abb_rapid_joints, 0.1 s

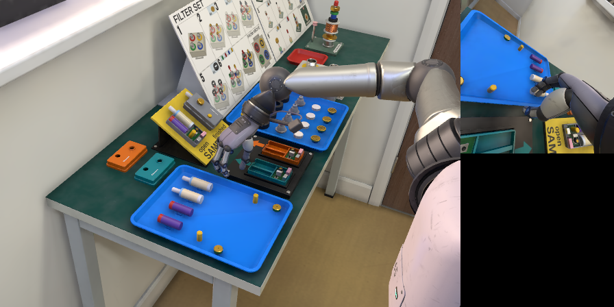R joints 123 95 47 103 -68 -53 -47, 425 -344 58, 0 1 -100, 70 71 0, 32, tips 13 18 104, 20 61 105, 5 62 105, -8 34 55. Torso joints 728. Base. Camera 259 443 697, 17 -78 -60, -96 -26 6
MoveAbsJ [122.7,95.0,47.4,102.9,-68.1,-52.8,-47.0], vmax, fine, tool0;
g_MoveTo 31.5;
Set_thumb [12.5,17.6,104.5];
Set_index [19.9,61.3,105.2];
Set_middle [5.1,62.1,105.1];
Set_ring [-8.4,34.0,54.9];
Set_torso [728.4];
Set_base [0.0,0.0,0.0];

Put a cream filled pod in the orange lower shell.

MoveAbsJ [116.4,75.1,44.4,85.5,-43.0,-57.1,-78.1], vmax, fine, tool0;
g_MoveTo 28.1;
Set_thumb [12.5,20.3,104.4];
Set_index [19.9,59.7,105.1];
Set_middle [5.1,60.6,105.0];
Set_ring [-8.4,33.8,53.7];
Set_base [-0.1,-0.2,0.0];
